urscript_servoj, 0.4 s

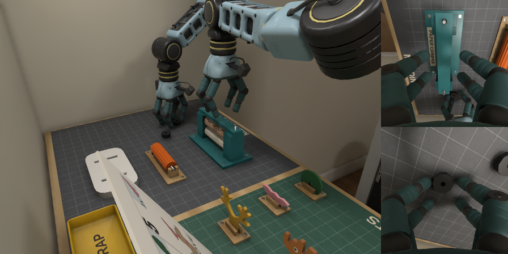R joints 63 46 -99 72 80 -57 -15, 491 -309 15, 0 1 -100, 71 71 0, 35, tips 18 -26 132, 19 26 132, -19 25 131, -19 -25 131. L joints 54 -7 -80 76 -129 94 97, 375 -119 128, 0 0 -100, 95 33 0, 40, tips 19 28 131, 19 -28 131, -19 -28 131, -19 28 131. Torso joints 815. Base. Camera 534 510 411, -11 -88 -46, -99 14 -3
servoj([1.1043, 0.8003, -1.7317, 1.2516, 1.3937, -1.0026, -0.2581]) # right
rq_move(175) # right
set_thumb([0.018, -0.026, 0.132]) # right
set_index([0.019, 0.026, 0.132]) # right
set_middle([-0.019, 0.025, 0.131]) # right
set_ring([-0.019, -0.025, 0.131]) # right
servoj([0.9360, -0.1206, -1.3927, 1.3260, -2.2428, 1.6335, 1.6975]) # left
rq_move(163) # left
set_thumb([0.019, 0.028, 0.131]) # left
set_index([0.019, -0.028, 0.131]) # left
set_middle([-0.019, -0.028, 0.131]) # left
set_ring([-0.019, 0.028, 0.131]) # left
set_torso([0.815])
set_base([0.000, 0.000, 0.0000])

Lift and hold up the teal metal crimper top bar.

servoj([1.1021, 0.8004, -1.7328, 1.2504, 1.3918, -0.9990, -0.2586]) # right
rq_move(168) # right
set_thumb([0.019, -0.029, 0.132]) # right
set_index([0.019, 0.026, 0.131]) # right
set_middle([-0.019, 0.026, 0.131]) # right
servoj([0.8966, -0.1314, -1.4345, 1.2481, -2.2722, 1.5513, 1.6703]) # left
